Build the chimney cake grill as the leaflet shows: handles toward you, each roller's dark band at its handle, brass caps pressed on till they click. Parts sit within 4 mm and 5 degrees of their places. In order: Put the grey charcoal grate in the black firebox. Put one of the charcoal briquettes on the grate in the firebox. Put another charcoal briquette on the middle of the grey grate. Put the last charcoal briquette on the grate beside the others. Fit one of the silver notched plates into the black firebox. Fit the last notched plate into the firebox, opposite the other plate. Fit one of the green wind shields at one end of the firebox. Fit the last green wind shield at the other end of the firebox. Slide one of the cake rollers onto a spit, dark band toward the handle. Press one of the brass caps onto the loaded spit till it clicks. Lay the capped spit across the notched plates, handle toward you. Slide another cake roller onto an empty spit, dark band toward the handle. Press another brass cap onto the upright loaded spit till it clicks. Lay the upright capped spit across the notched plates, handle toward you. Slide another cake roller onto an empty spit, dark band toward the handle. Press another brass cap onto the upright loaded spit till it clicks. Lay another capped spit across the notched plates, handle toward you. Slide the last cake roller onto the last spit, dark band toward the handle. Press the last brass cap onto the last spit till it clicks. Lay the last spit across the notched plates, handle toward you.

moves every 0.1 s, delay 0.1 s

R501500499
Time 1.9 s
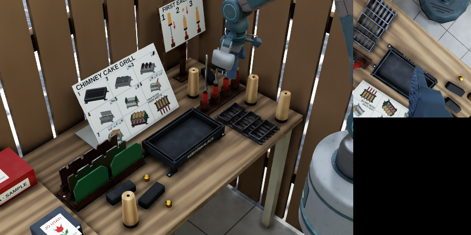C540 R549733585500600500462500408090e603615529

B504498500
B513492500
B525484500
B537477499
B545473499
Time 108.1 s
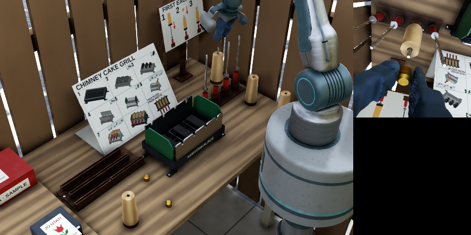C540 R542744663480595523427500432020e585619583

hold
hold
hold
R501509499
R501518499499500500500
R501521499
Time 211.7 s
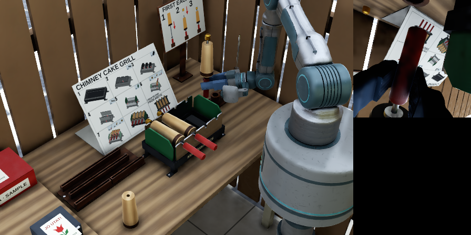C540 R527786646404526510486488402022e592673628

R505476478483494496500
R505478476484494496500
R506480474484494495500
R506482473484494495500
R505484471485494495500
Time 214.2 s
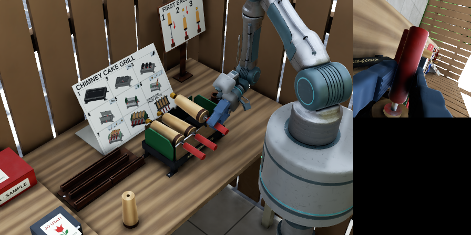C540 R532783579443537427479407469022e572665619

hold
R501504499500498500500
R501509499499497498500
R500513499502498495500
R500514499507499493500
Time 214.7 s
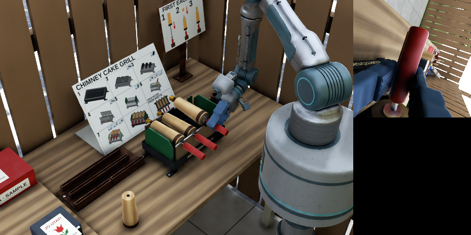C540 R532786579446538425477408470022e571667620

R500512499510500492500
R501511499510500493500
R501510499
R501509499
R501508499502500499500
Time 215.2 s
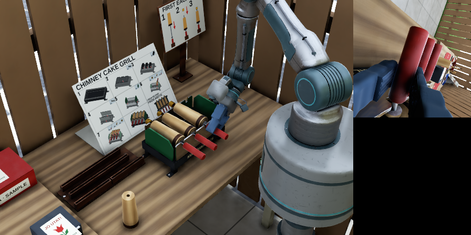C540 R532792579452553430466415460022e567664616

R501506499503500498500
R500503499503500499500
hold
hold
R501501499500500500522
hold
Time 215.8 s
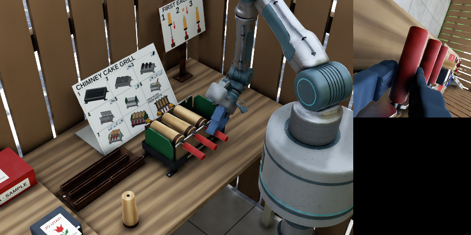C540 R532794579453555431464417458022e566664616

hold
hold
hold
hold
R502499501
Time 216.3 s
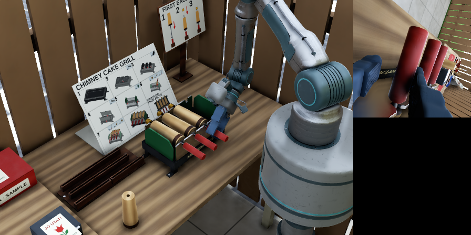C540 R532794579453555431464417458044e566664616

R506494504
R510489507
R514486510
R514484511501501500500
R512481510502504499500
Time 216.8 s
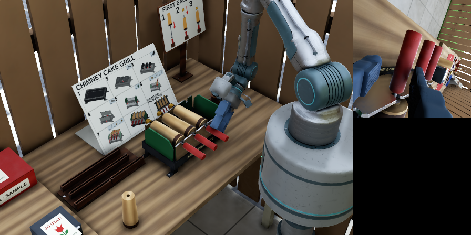C540 R537789583453556432464417458044e571660616

R501479502505505498500
R486479491509504496500
R474482481512503494500
R470486478514504493500
R470490478515504493500
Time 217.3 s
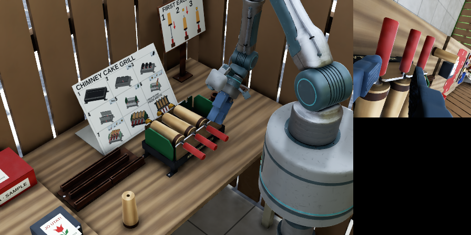C540 R529778579453571447453429447044e568640599

R469493478516503493500
R468494476517502494500
R466495475517502494500
R464497474517503495500
R462500473516504495500
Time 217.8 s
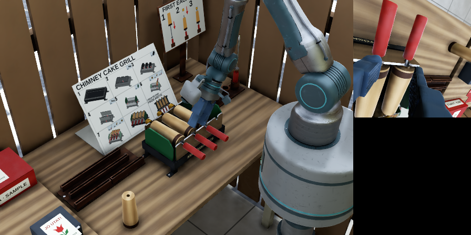C540 R513775568461587471443452433044e558628576

R462505472515505494500
R464511469514506493500
R466514466513508493500
R468512463512509493500
R469509462510511493500
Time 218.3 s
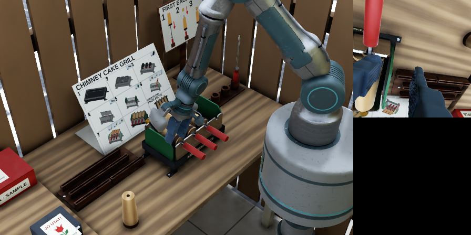C540 R493780552472596499430479431044e544628549

R469506461508513494500
R471505461505515494500
R473504463503516494500
R474504465501517495500
R476503466499517495500
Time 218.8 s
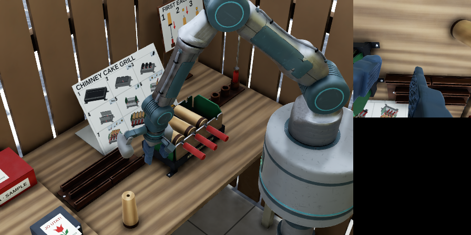C540 R476783530489598516412498453044e532639525

R478503468496516495500
R480503470494516495500
R480503470493515495500
R479502468492514494500
R478502467492511496500
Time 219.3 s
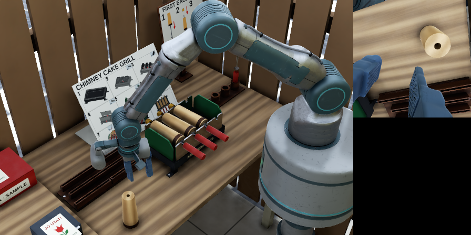C540 R464784513504600508402505481044e524650518

R477502468494507499500
R482504475496503501500
R490507487
R497508496499499501500
hold
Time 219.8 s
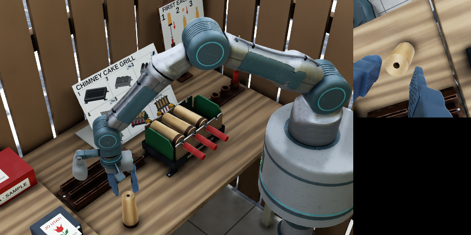C540 R455787503505600502401505487044e521657515

hold
hold
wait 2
R502500502
hold
R501500502
